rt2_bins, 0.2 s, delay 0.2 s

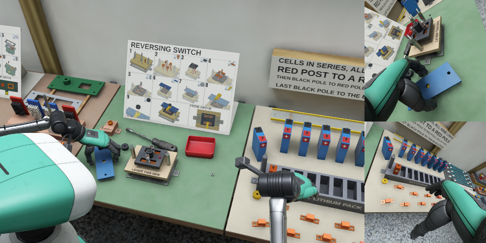R 535 -308 1069, 0 0 -100, 100 0 0, 96, tips 15 -12 123, 21 106 124, 4 106 125, -13 107 122, -28 104 102. L 406 319 875, 0 -2 -100, -83 56 -1, 68, tips 15 -5 124, 24 -88 125, 7 -88 125, -10 -40 65, -22 -39 58. Base. Camera -41 -550 1926, 50 52 -69, 68 -73 -5

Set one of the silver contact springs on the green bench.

0 128 128 128 128 128 128 0 128 128 128 128 128 128 128 128 128 128 128 128 128 128 128 128 128 135 128 128 128 73 128 128 128 128 128 128 128 128 128 128 128 128 128 128 129 128 128 128
